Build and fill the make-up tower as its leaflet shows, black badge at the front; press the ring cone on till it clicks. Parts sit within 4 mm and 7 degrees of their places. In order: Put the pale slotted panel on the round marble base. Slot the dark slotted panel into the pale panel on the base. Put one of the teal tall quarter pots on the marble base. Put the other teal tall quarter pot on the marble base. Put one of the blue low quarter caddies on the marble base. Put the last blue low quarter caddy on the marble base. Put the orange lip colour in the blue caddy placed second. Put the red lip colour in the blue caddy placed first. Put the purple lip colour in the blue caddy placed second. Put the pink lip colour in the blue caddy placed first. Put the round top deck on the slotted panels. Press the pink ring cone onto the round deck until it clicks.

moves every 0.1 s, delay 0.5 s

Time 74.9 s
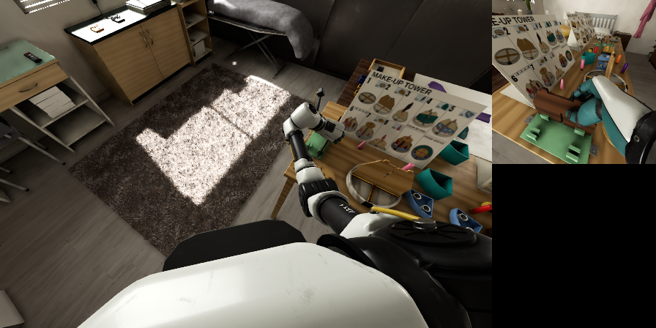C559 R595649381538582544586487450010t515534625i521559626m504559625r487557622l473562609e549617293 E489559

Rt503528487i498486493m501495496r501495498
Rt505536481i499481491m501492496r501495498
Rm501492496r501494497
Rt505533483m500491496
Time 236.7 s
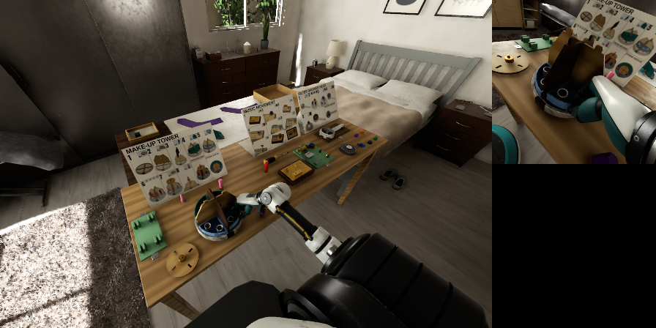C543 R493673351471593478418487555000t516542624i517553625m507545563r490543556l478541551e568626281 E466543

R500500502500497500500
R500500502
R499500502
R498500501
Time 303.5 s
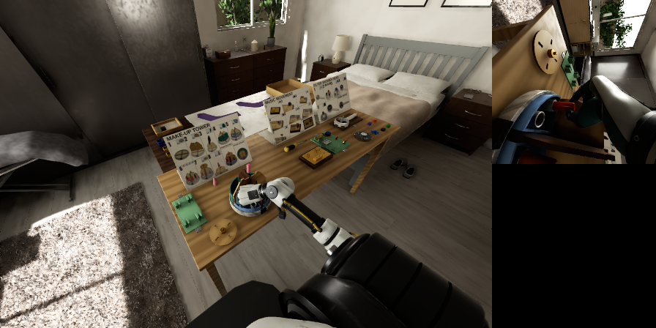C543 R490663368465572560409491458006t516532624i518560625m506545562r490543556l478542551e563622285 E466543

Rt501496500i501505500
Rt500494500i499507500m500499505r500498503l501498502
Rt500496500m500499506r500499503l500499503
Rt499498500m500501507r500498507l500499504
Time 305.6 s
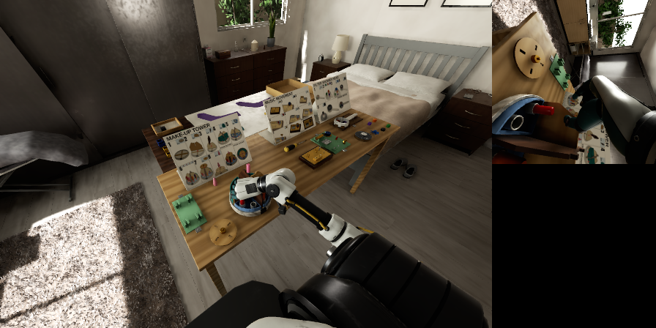C543 R487644363470574560407489466026t515519624i515576626m506544574r491540566l479539559e568618285 E466543

R514512505487531499500
R512512505487531499500
R511511506487531500500
R510510506488530500500
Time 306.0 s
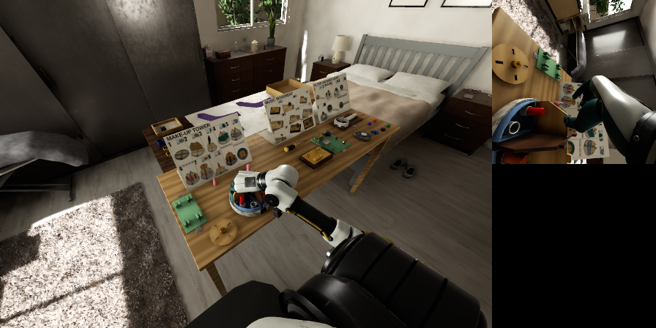C543 R493639364487581557402482502026t515519624i515576626m506544574r491540566l479539559e569618282 E466543

R508510505488529501500
R506511504488528502500
R505512504489527502500
R504513504489527503500
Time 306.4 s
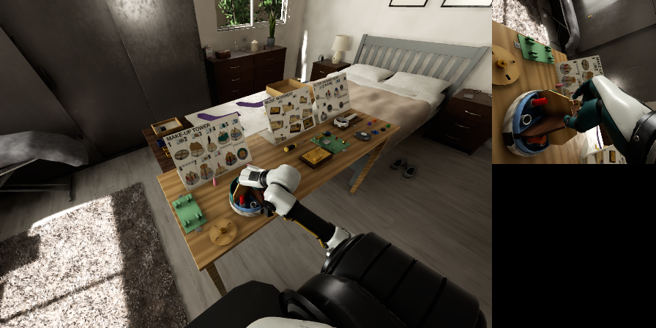C543 R500637366501588547409481537026t515519624i515576626m506544574r491540566l479539559e567621281 E466543

R503514504491527505500
R503515504493527507500
R504517504495527508500
R504518505497527509500
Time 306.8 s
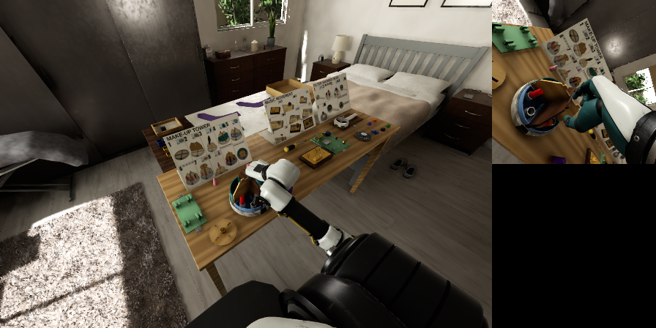C543 R510635369512595528435486574026t515519624i515576626m506544574r491540566l479539559e562623284 E466543

R505521505499526510500
R507522505501527510500
R509522505502527510500
R510522505502527510500
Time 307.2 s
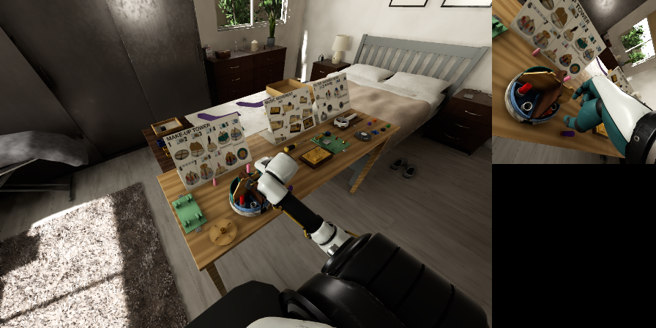C543 R517636371513598516465490593026t515519624i515576626m506544574r491540566l479539559e560623287 E466543

R511521506503527510500
R512519507503527509500
R514518508504528509500
R515515510505528509500
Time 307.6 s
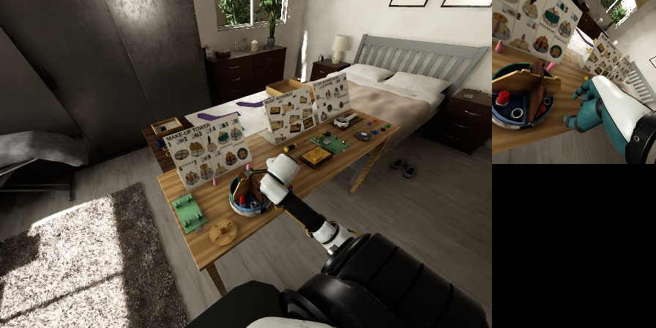C543 R526640374503599513511487598026t515519624i515576626m506544574r491540566l479539559e563622285 E466543

R516515509504528510500
R515514509504525509500
R513514508503523508500
R511513507503521507500
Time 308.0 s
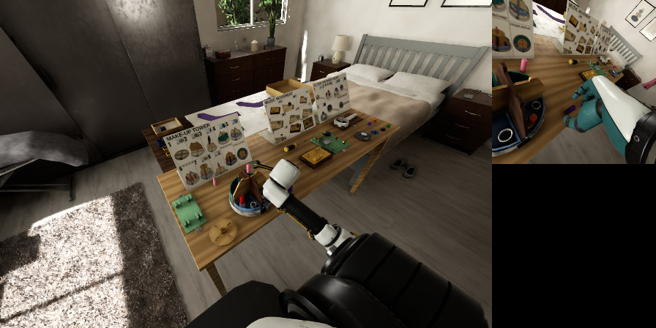C543 R533644377495598517546487588026t515519624i515576626m506544574r491540566l479539559e563622284 E466543

R508512506503518506500
R505510505502514505500
R503509504501511504500
R500506504501507501500
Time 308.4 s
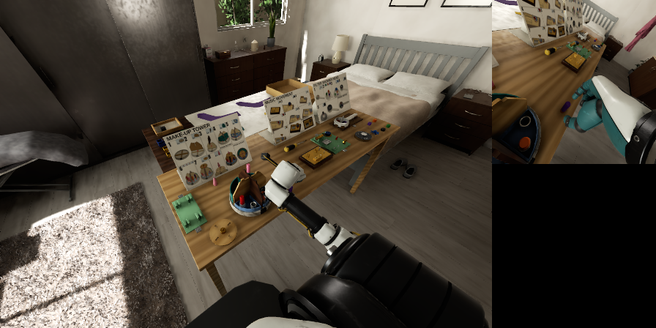C543 R542649380488596526579493560026t515519624i515576626m506544574r491540566l479539559e563621285 E466543

R497505503
hold
hold
hold
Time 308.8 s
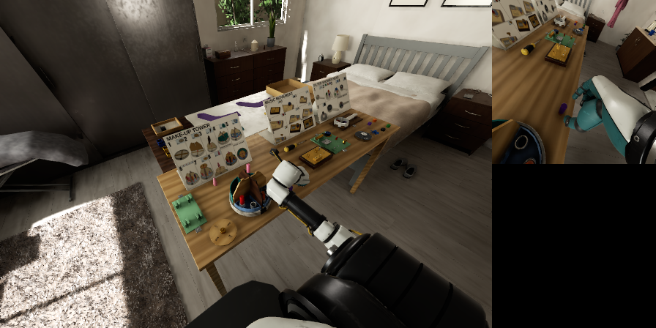C543 R547652381486594531591500541026t515519624i515576626m506544574r491540566l479539559e563621287 E466543

hold
hold
hold
hold
R497517507500499500500
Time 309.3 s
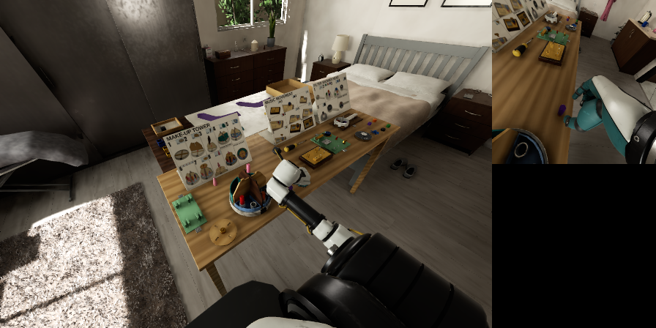C543 R547652381487594532592499538026t515519624i515576626m506544574r491540566l479539559e562621287 E466543

R499529511
R502534513
R502531512
R501526508
R499521505
R498515503
R497511501
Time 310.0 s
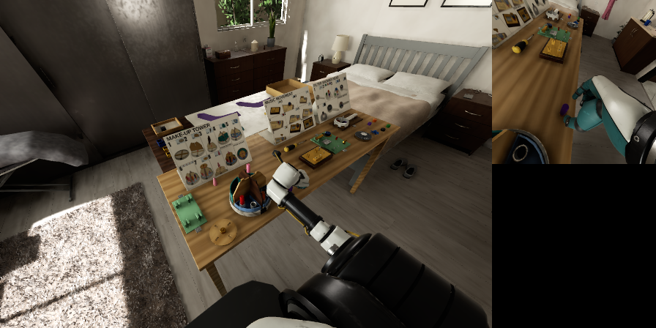C543 R548660384487594531592500539026t515519624i515576626m506544574r491540566l479539559e559623286 E466543

hold
hold
R496503501
hold
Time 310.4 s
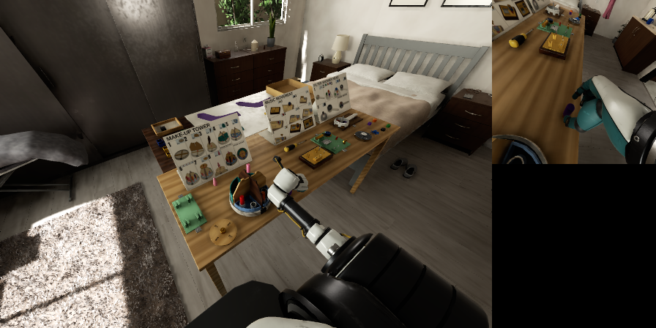C543 R550668386487594531592500539026t515519624i515576626m506544574r491540566l479539559e556625286 E466543

hold
hold
R496504501
hold
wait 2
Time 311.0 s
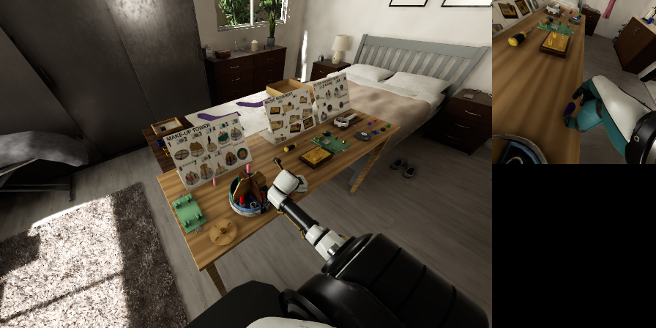C543 R550669386487594532592500539026t515519624i515576626m506544574r491540566l479539559e556626285 E466543

Rt500505501i500494500
hold
Rt500505500i500494500
Rt500506500i500494500
Rt500506500i500494500
Ri500494500
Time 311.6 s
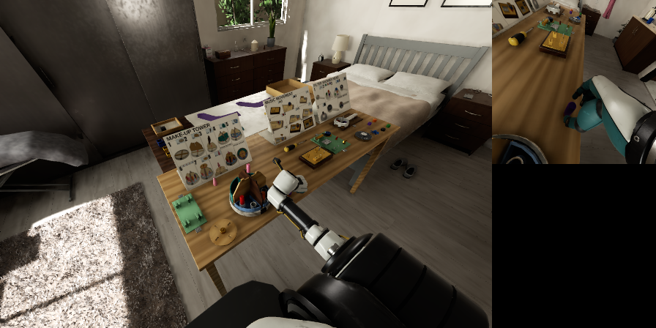C543 R550670386487594532592500539025t515519624i515575626m506544574r491540566l479539559e555626285 E466543

Rt500505500i500494500
Rt500505500i501494500
Rt500506500i501494500
Rt500507498i501492498
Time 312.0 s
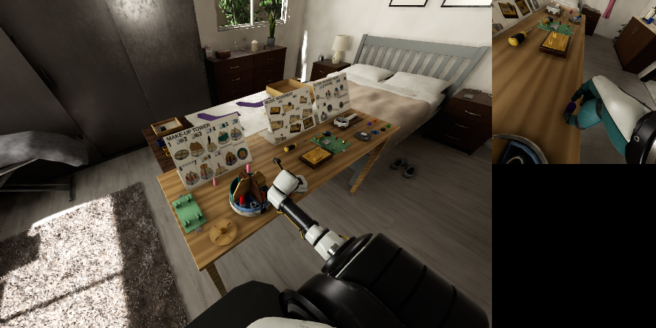C543 R550670386487594532592500539014t515527625i515567626m506544574r491540566l479539559e555626285 E466543

Rt501520492i503479491m500500497r500501498l500501498
Rt504532485i506468483r500500497l501500497
Rt505536483i507466482m500500497
Rt505536483m500500497r499500497l501500497
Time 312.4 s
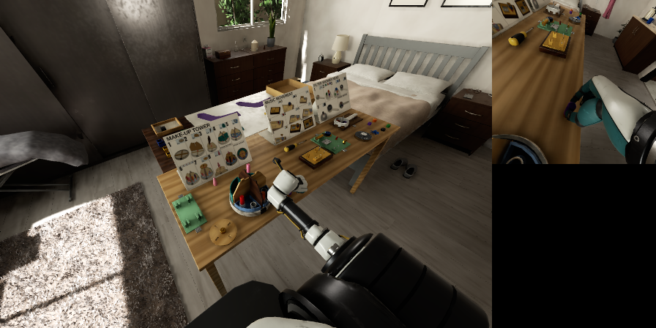C543 R550670386487594532592500539007t515531625i516562627m506544574r491540566l479539559e555626285 E466543

R496499501t505536483m500500497r499500497
R496494501m500500497l500500498
R496488501m500500497r500501497l500500498
R496485501
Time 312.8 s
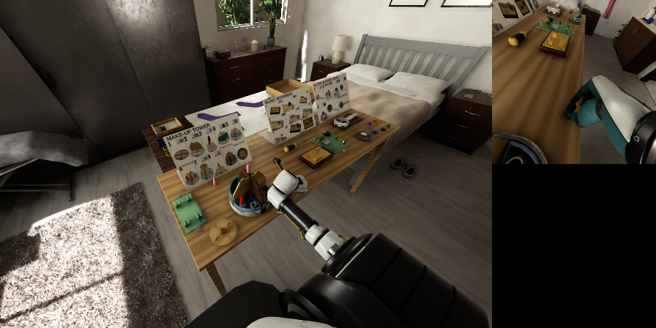C543 R550670386487594532592500539005t515532624i516559625m507544571r491540563l479539557e555626285 E466543

R496488501m500500497r500501497l500501498
R496495502
Rm500500497r500501498l500501498
hold
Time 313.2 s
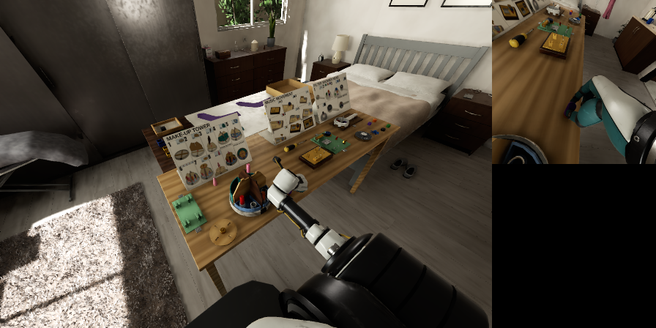C543 R549665386487594532592500539005t515532624i516560625m507544567r490540560l479539554e556625286 E466543

hold
R487492500500494500500m500501499r500501499l500501499
R475482499500489500500
R464476498500484500500
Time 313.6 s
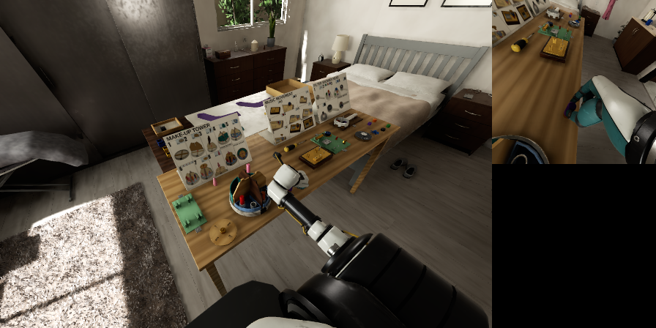C543 R549662387487594532592500539005t515532624i516560625m507544565r490541557l479540552e558624287 E466543

R458478498500480500500
R458490498500480500500
R461505497501481500500
R469515498501484500500
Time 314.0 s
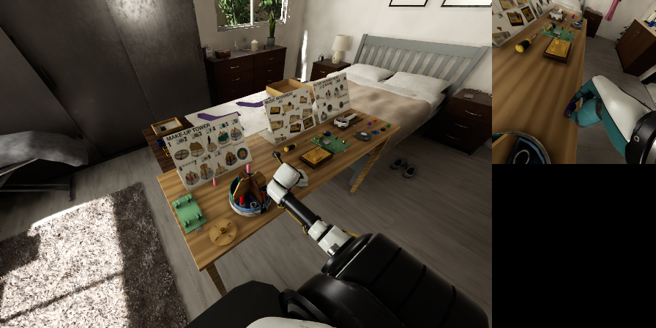C543 R545658386484594531589500545005t515532624i516560625m507545563r490542556l478541551e558623287 E466543

R475516498501487500500
R485512500501493500500
hold
hold
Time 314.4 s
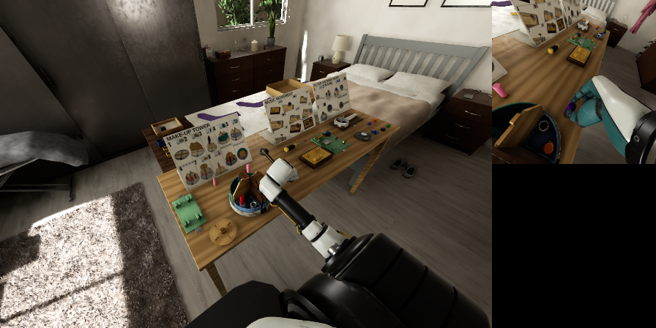C543 R530652384476594525574501568005t515532624i516560625m507545563r490542556l478541551e553626286 E466543

hold
Rt506535483l500501500
hold
hold
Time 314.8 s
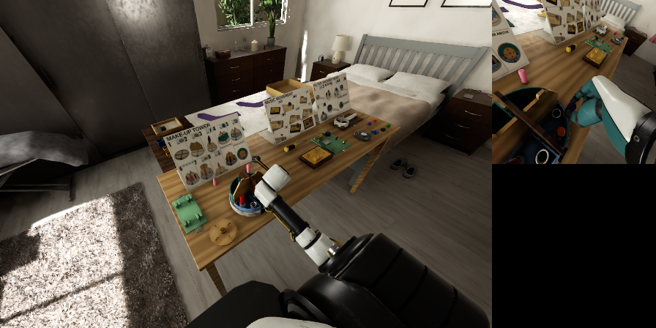C543 R524655383473594523565500576005t515532624i516560625m507545563r490542556l478541551e550629283 E466543

hold
hold
R498502501500499499500
hold
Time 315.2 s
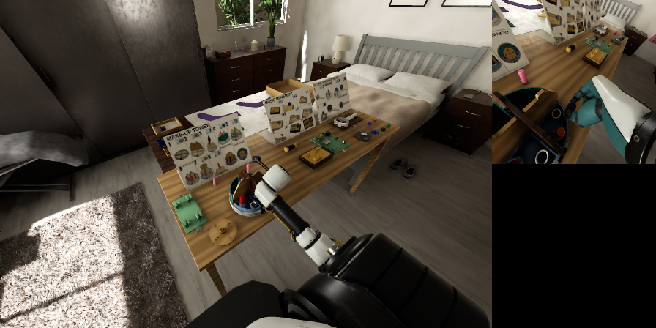C543 R524655383473594523565500576005t515532624i516560625m507545563r490543556l478542551e550629283 E466543

hold
hold
R492503505
R487503509
R484504511500500499500
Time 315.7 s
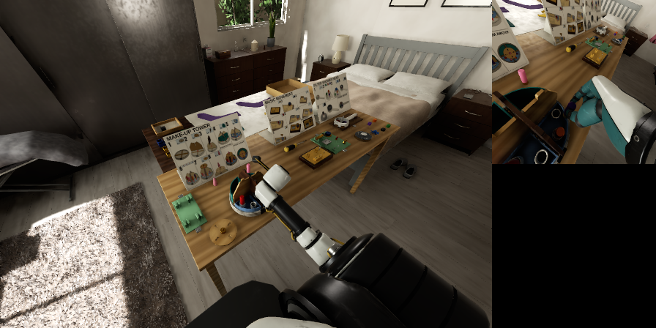C543 R524655383473594522564500576005t515532624i516560625m507545563r490543556l478542551e551628283 E466543

R484505510
R489508507500500499500
R494509504
hold
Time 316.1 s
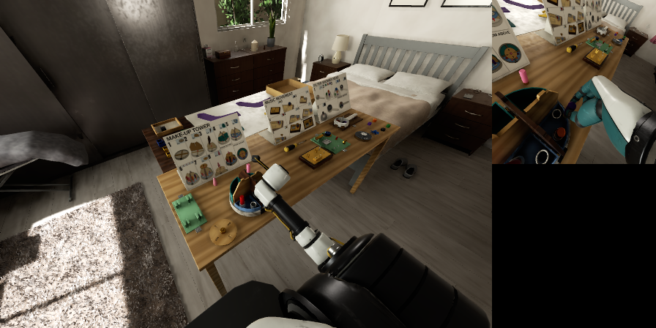C543 R521655385473594522564501577005t515532624i516560625m507545563r490543556l478542551e548629284 E466543

R498505501
hold
hold
hold
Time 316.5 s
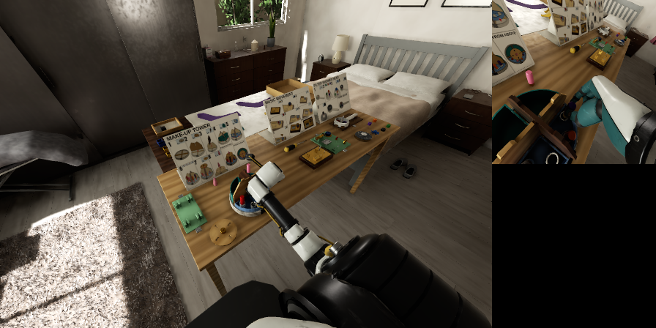C543 R519657387474594522564500576005t515532624i516560625m507545563r490543556l478542551e542631286 E466543

hold
hold
R497503501
hold
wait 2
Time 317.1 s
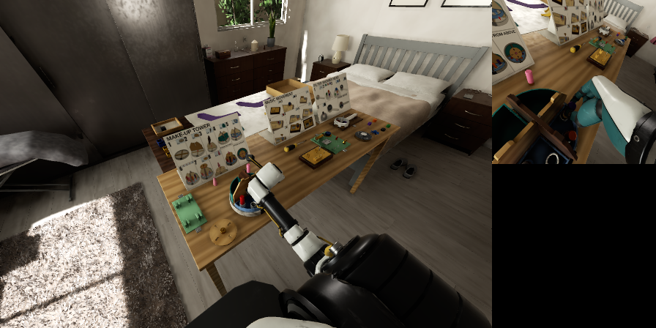C543 R519657387474594522564500576005t515532624i516560625m507545563r490543556l478542551e542631286 E466543

R496504501
R496505501501500499500
R496505501
R497506501
R497507501
R498507501500500499500
R498507501
R497507501
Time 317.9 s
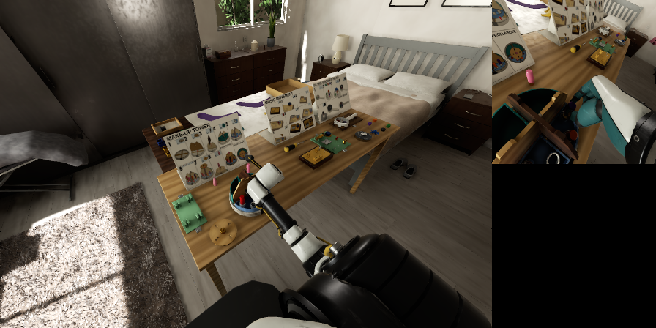C543 R518658387474594522565500576005t515532624i516560625m507545563r490543556l478542551e541631285 E466543

R497507501
R497508501
R498509501
R498509501
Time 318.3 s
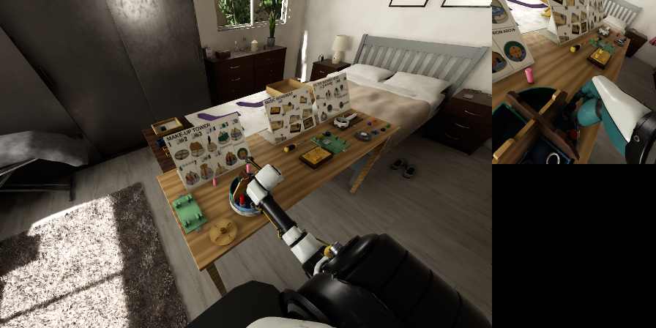C543 R518659387475594522565499576005t516532624i516560625m507545563r490543556l478542551e540631285 E466543

R498508501
R497508501
R498507501
R498506501
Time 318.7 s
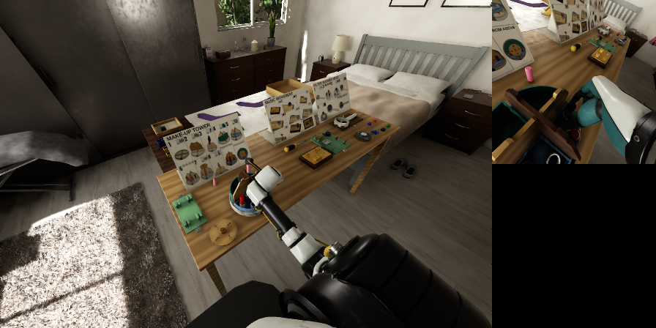C543 R518661387475594522565499576005t516532624i516560625m507545563r490543556l478542551e540632284 E466543

R498506501t506535483
R497506501
R497506501
R498507501
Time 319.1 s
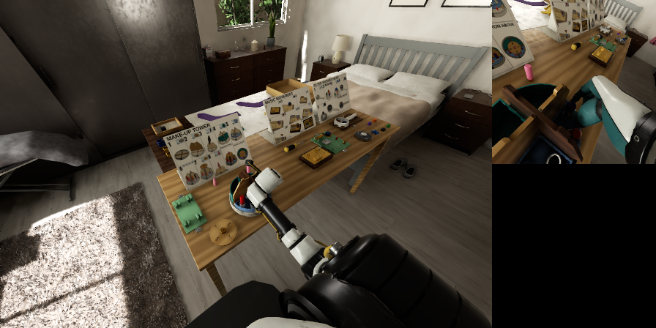C543 R518663387475594522565499576005t516532624i516560625m507545563r490543556l478542551e540632284 E466543

R497501500
hold
hold
hold
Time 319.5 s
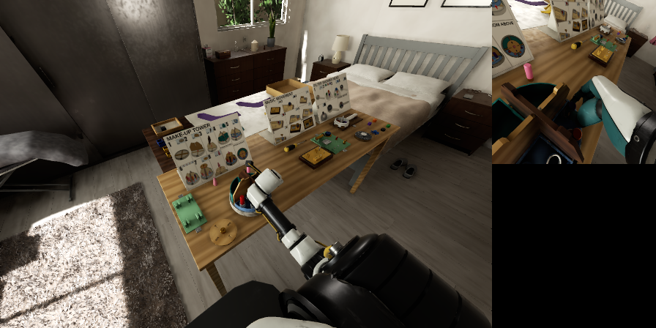C543 R518664387475594522565499576005t517532624i516560625m507545563r490543556l478542551e539632284 E466543

R498502501
hold
hold
hold
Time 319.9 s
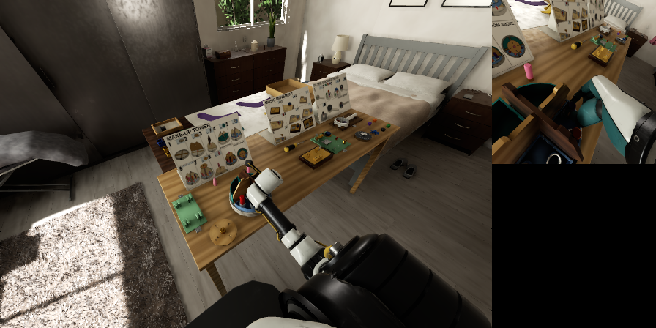C543 R518664387475594522565499576005t517532624i516560625m507545563r490543556l478542551e539632283 E466543

R498504501t503525490i505475489
Rt501508498i501492498
Rt500499500i500501500
Rt500497500i500503500
Rt500495500i500505500m500500501
Rt499493500i500508500m500501503r500498503l500499501
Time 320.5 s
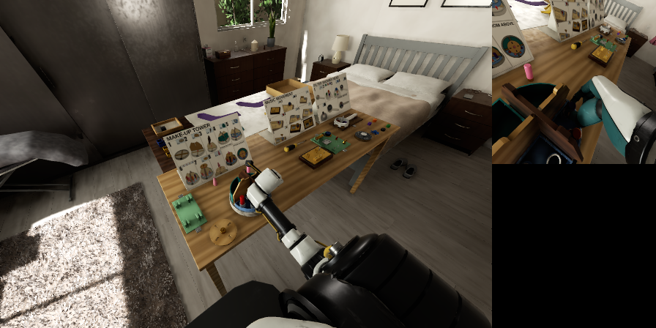C543 R518663387475594522565499576005t517532624i516560625m507545563r490543556l478542551e540632284 E466543

Rt499495500i500506500m500499506r500498506l500498503
Rt499498500m500497506r500499505l500498505
Rt499500500m499498507r500500503l501499503
Rm499500505r500500502l502498504
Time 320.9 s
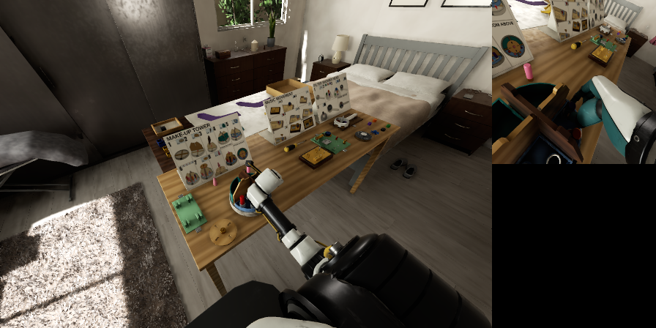C543 R518664387475594522565499576011t517529624i515563626m507545563r490543556l478542551e540632284 E466543

Ri499499500r500500502
Rm500500502l501499503
Ri500499500r500500502
Rm500500501r500500502
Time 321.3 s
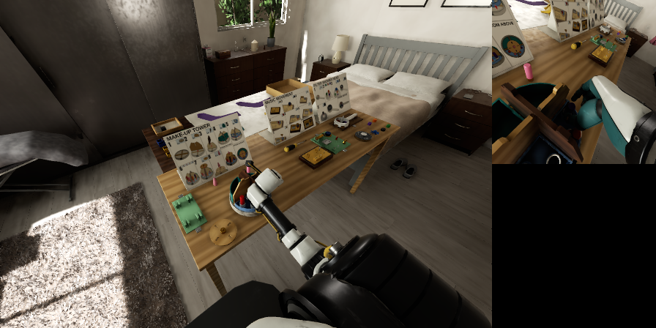C543 R518664387475594522565499576017t516524624i515569626m507543569r490541561l478540554e540632284 E466543

Rl500500501
R497501501r500500502
R497492501
R496482501t500494500i500506500l500501501
R496475501
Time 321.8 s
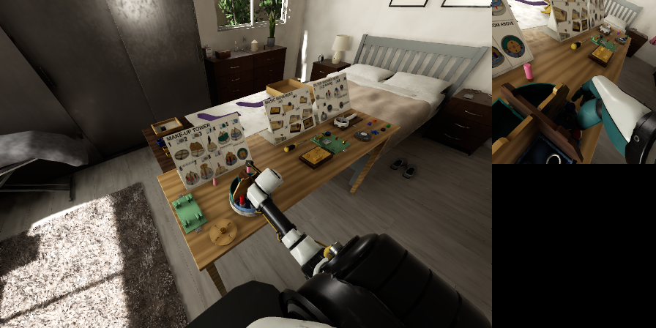C543 R518664387475594522565499576017t515524624i515569626m506543574r490541565l479539558e540632284 E466543

R495472502
R495467502501499500500
R496461504
R494457508501497500500
R490458516502494502500
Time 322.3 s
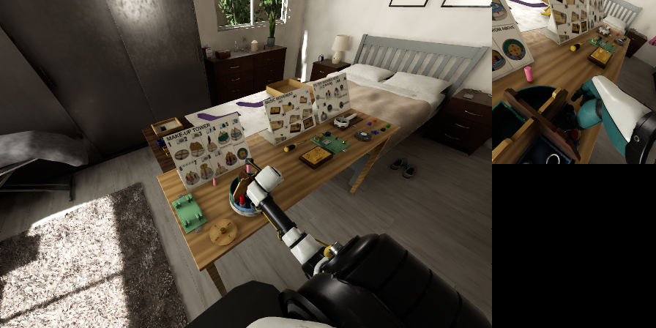C543 R518658387475594522565499576021t515522624i516572626m506544574r490541566l479539559e540631286 E466543

R486472532503486505500
R483491546504480508500
R483513550504478509500
R485528547504480509500
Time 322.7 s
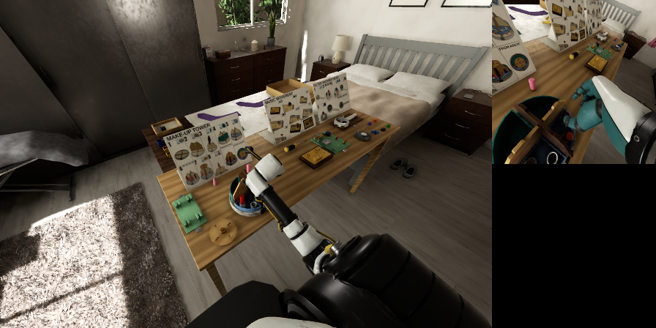C543 R518642387474594523564499577026t515519624i516575626m506544574r490541566l479539560e542628292 E466543

R489537540504483508500
R492539532503487507500
R493538526503489505500
R493535522502491504500
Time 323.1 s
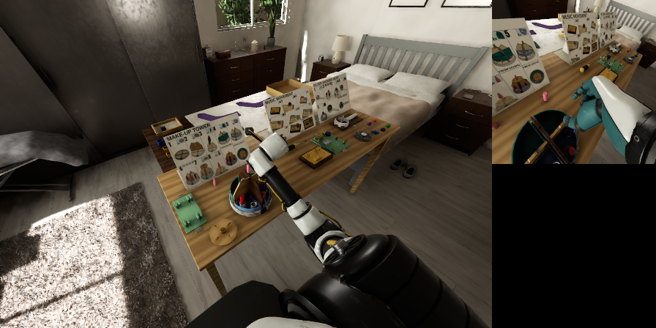C543 R512631401462590519545500589026t515519624i516575626m506544574r490541566l479539560e544620304 E466543

R494530518501492504500
R495524513501494503500
R497515506
R497508501
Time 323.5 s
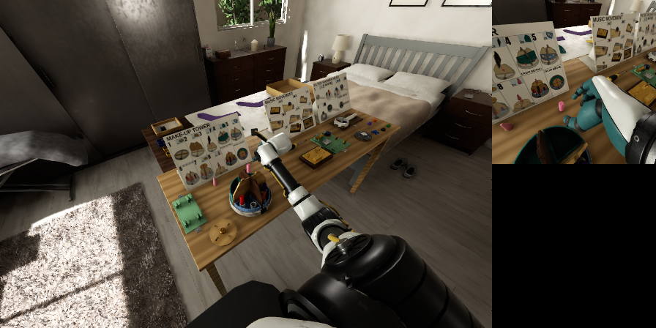C543 R507644415448585511522501597026t515519624i516575626m506544574r490541566l479539560e540617309 E466543

hold
hold
hold
hold
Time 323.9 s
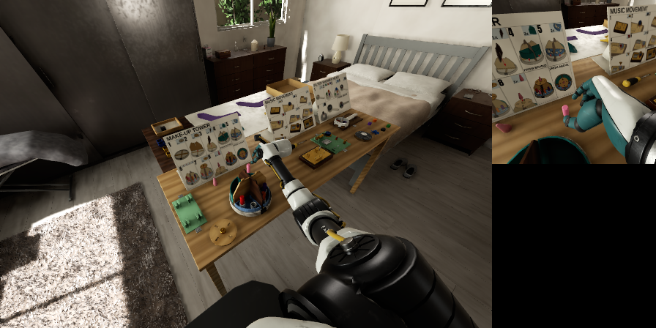C543 R505654422443582507512500599026t515519624i516575626m506544574r490541566l479539560e535614313 E466543

hold
R497502498
R496502497
hold
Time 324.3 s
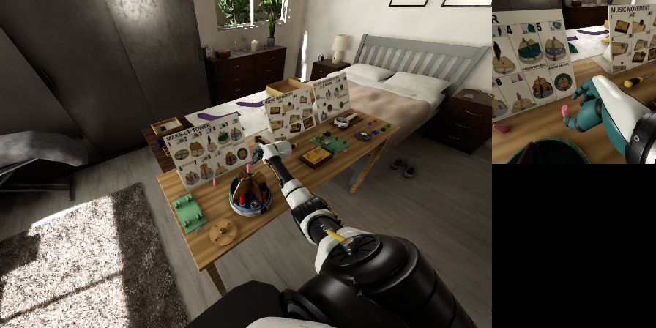C543 R505654423443582508512499599026t515519624i516575626m506544574r490541566l479539560e535615313 E466543

hold
hold
R491514503499499500500
R486526507
R483530508499499500500
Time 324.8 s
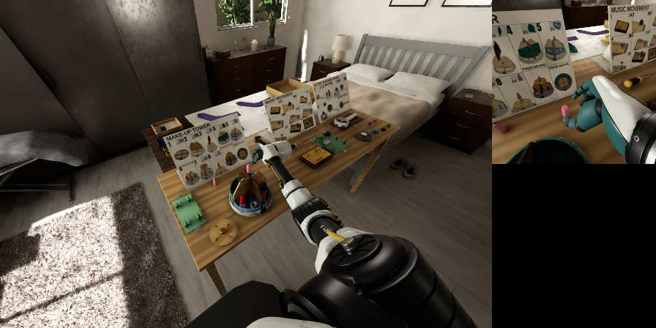C543 R505654422443582508512499599026t515519624i516575626m506544574r490541566l479539560e535615313 E466543

R485527506
R488522503
R492517500
R496511498
R497508496
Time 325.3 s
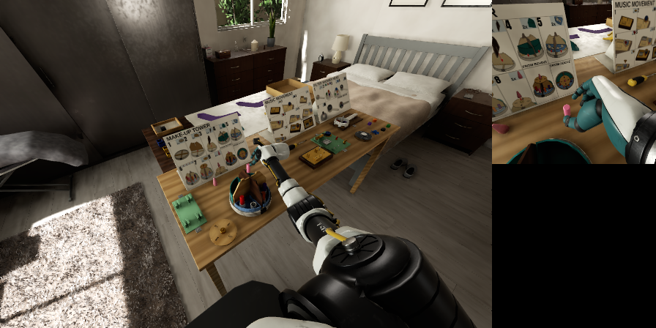C543 R502660424443582506512500599026t515519624i516575626m506544574r490541566l479539560e528613317 E466543

hold
hold
hold
hold
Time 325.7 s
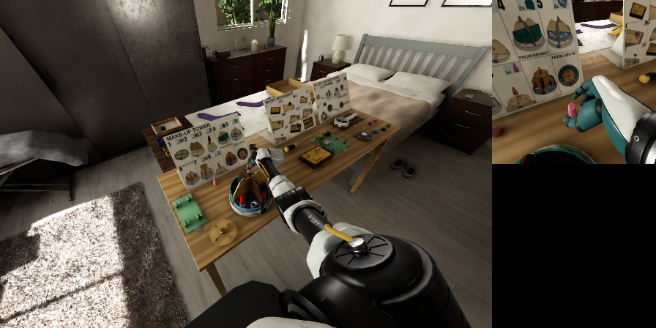C543 R499669427443582506511500599026t515519624i516575626m506544574r490541566l479539560e521608321 E466543

hold
R498500495
R499500496
R499500496
